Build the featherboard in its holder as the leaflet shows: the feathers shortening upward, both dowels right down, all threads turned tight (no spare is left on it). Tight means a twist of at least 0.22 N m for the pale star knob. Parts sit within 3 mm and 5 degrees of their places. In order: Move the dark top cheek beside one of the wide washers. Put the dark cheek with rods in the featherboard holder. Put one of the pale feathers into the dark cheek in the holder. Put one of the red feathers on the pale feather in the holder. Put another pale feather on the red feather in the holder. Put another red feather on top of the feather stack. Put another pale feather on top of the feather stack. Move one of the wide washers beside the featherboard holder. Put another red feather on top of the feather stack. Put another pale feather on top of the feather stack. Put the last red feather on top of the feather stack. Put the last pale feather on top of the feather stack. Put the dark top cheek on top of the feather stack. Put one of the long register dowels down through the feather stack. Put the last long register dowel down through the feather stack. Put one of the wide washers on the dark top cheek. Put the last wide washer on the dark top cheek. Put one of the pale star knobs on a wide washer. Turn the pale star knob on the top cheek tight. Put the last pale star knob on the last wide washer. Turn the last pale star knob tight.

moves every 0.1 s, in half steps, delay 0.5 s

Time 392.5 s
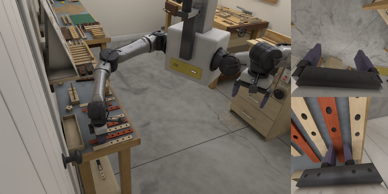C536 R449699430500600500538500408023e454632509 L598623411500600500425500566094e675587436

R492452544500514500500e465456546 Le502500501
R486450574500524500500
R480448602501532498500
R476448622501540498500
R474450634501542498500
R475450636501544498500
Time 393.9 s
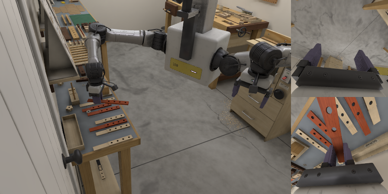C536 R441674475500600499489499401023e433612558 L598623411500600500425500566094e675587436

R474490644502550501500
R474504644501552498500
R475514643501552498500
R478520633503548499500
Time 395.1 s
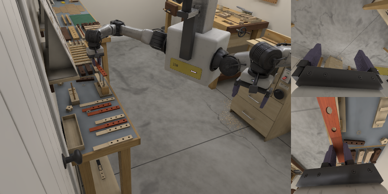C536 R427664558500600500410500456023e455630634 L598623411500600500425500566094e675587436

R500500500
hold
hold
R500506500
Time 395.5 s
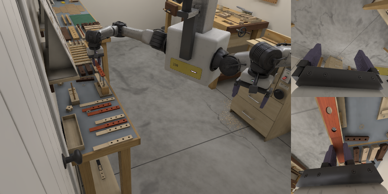C536 R426666562500600500408500461023e458633636 L598623411500600500425500566094e675587436

R500510500
R500512500
R500510500
hold
R500502500
hold
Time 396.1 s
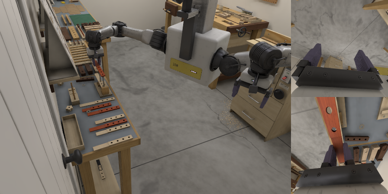C536 R426666562500600500408500461023e458633636 L598623411500600500425500566094e675587436

hold
R500530500
R500562500
R502582501
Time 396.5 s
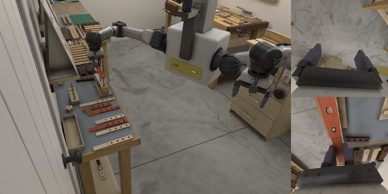C536 R426668562500600500408500461023e458633636 L598623411500600500425500566094e675587436

R502580501
R500568500
R500552500
R500528500
hold
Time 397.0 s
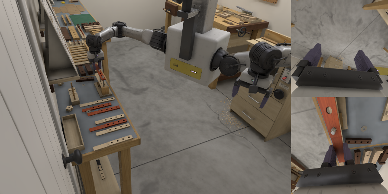C536 R426674562500600501408500461023e458633637 L598623411500600500425500566094e675587436

hold
R499502502500500500510
R499502502500500500509
hold
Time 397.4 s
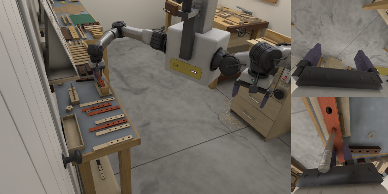C536 R426689562500600501408500461023e458633636 L598623411500600500425500566094e675587436

R500500500
hold
R500500500
R500496500
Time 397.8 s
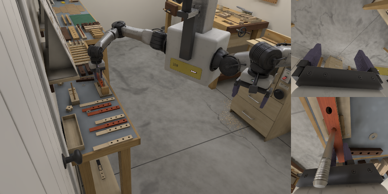C536 R426690562500600500408500460023e458633637 L598623411500600500425500566094e675587436

R500478500500496500500e504510501
R496460499500490500500e502508501
R491458495500476500500
R488466493500458500500
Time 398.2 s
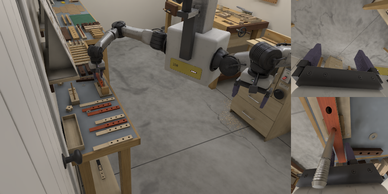C536 R426690562500600500408500460032e458633637 L598623411500600500425500566094e675587436

R484470487500440500500
R481474484500426500500
R478478481500416500500
R478482479500410500500
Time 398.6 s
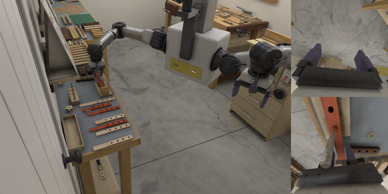C536 R426686562500600500409500458032e459634637 L598623411500600500425500566094e675587436

R482484476500408500500
R485488473500410500500
R487490467500410500500
R488492463500408500500
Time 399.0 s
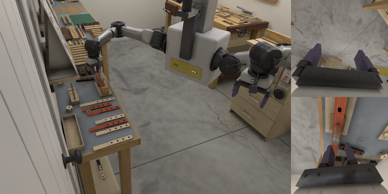C536 R422679560500600500432500426032e456632634 L598623411500600500425500566094e675587436

R493494457499408502500
R499496452499408502500
R505500448500410500500
R506500445500410500500e475476454
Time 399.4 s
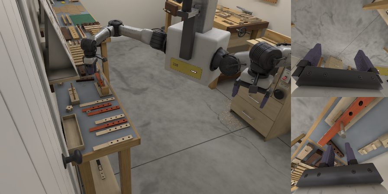C536 R419676556500600500482500402032e452629630 L598623411500600500425500566094e675587436

R510504442500410500500e474472451
R510504440500408500500e475474449
R514508441500408500500e476482450
R513510443500408500500e478486451
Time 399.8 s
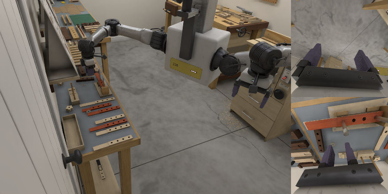C536 R417675548500600500545500411032e447625623 L598623411500600500425500566094e675587436

R513510445500410500500e480486447
R510510446498410499500e483486450
R509510450498410499500
R508512452500408500500
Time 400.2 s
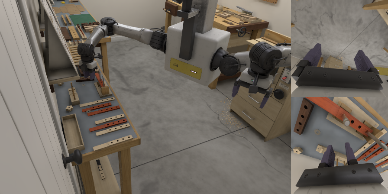C536 R419675535500600500593500463032e441620613 L598623411500600500425500566094e675587436

R507512453500408500500
R505512455500408500500
R504512457500410500500e491492458
R503512458500410500500
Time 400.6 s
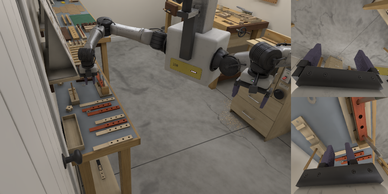C536 R422677523500600500596500527032e437617602 L598623411500600500425500566094e675587436

R504512461500410500500
R504512461498412499500
R503512465498420499500
R502512473500432500500e496498471
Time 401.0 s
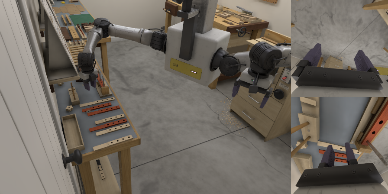C536 R423680513500600500561500580032e434617593 L598623411500600500425500566094e675587436

R501514481500452500500
R501514487500472500500
R500512494500488500500
R501504498
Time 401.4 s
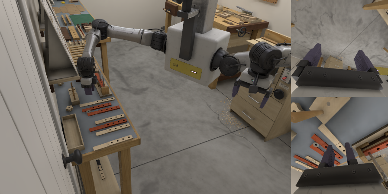C536 R424682505500600500502500600032e433617584 L598623411500600500425500566094e675587436

hold
hold
hold
hold
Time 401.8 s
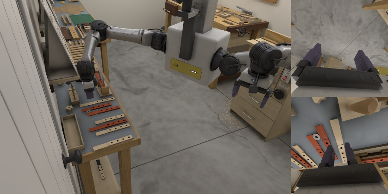C536 R424685501500600500467500594032e432617579 L598623411500600500425500566094e675587436

hold
R499532502
R499564502
R501570503
R502550501
R500526500
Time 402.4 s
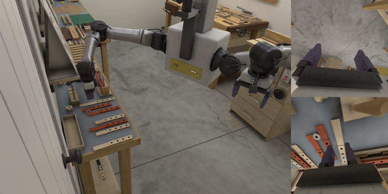C536 R424686500500600500464500593032e432617579 L598623411500600500425500566094e675587436

hold
hold
hold
R500500500500500500468
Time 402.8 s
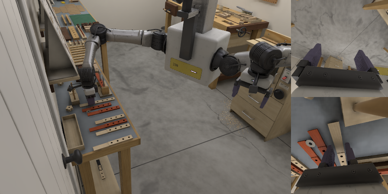C536 R424697501500600500464500593032e431621577 L598623411500600500425500566094e675587436

hold
hold
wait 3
R500484500
R500458500
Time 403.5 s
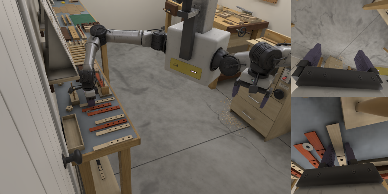C536 R424699501500600500464500593032e431623576 L598623411500600500425500566094e675587436

R500432504500508500500e504470519
R503416514500520500500e506462528
R507414526500534500500
R512426541500548500500
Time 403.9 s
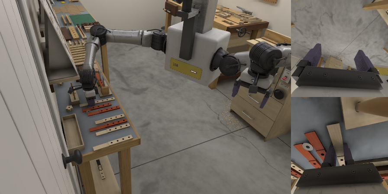C536 R424699501500600500464500593023e431623576 L598623411500600500425500566094e675587436

R512438563500560500500
R509440587501570498500
R506440607501574498500
R505440620501572498500
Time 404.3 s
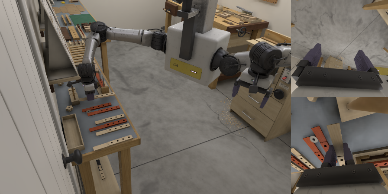C536 R425687502500600500470500595023e432617580 L598623411500600500425500566094e675587436

R504446624502568501500
R501454620503568499500
R500468611501568498500
R501484597501568498500
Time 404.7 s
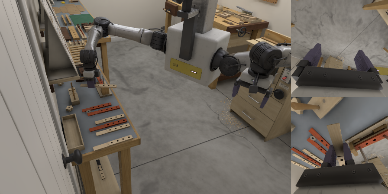C536 R427674511499600499503501600023e435615595 L598623410500600500425500566094e675587436

R502504578502562501500
R501520558502554501500
R500530539500540500500
R500534522500526500500
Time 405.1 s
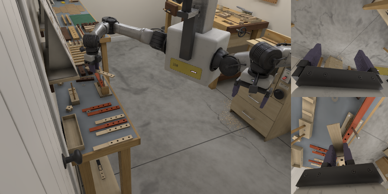C536 R427661538500600500557501582023e444621618 L598623411500600500425500566094e675587436

R501528509500512500500
R501514503500504500500
R500504500
hold
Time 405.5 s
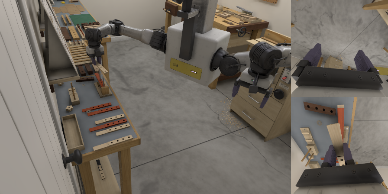C536 R428661555500600500586500550023e453629631 L598623411500600500425500566094e675587436

hold
hold
hold
hold
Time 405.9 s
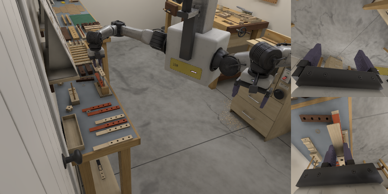C536 R428666558500600500592500539023e456631634 L598623411500600500425500566094e675587436

R500504500
R500510500
R500512500
R500510500
R500506500
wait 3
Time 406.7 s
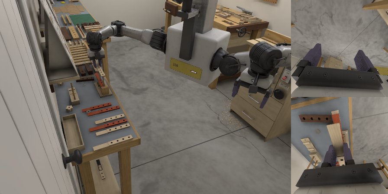C536 R428667558500600500592500540023e456631634 L598623411500600500425500566094e675587436

R498528499
R498556499e504510501
R502574501e503512499
R502574501
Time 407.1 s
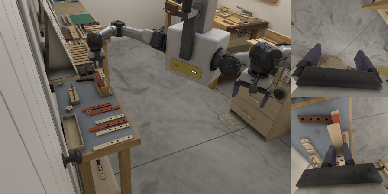C536 R428669558500600500592500540023e456631634 L598623411500600500425500566094e675587436

R500562500
R499546502
R500524500
hold
